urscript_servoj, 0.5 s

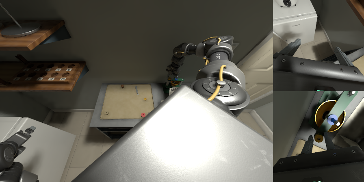R joints 74 78 -104 70 -60 7 -10, 368 -697 176, 0 0 -100, -100 -8 0, 35. L joints 12 1 11 135 -27 -103 29, 512 324 337, 69 21 -69, 29 -96 0, 110. Torso joints 944. Base. Head -41 54. Camera 106 -48 810, 45 -38 -81, -65 -76 0
servoj([1.2883, 1.3610, -1.8200, 1.2224, -1.0533, 0.1180, -0.1771]) # right
rq_move(174) # right
servoj([0.2075, 0.0126, 0.1949, 2.3621, -0.4656, -1.7890, 0.5059]) # left
rq_move(0) # left
set_torso([0.944])
set_base([0.000, 0.000, 0.0000])
set_head([-0.7077, 0.9385])

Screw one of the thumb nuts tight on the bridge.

servoj([1.2864, 1.3612, -1.8189, 1.2216, -1.0525, 0.1184, -0.1788]) # right
rq_move(220) # right
set_base([0.000, 0.000, -0.0002])
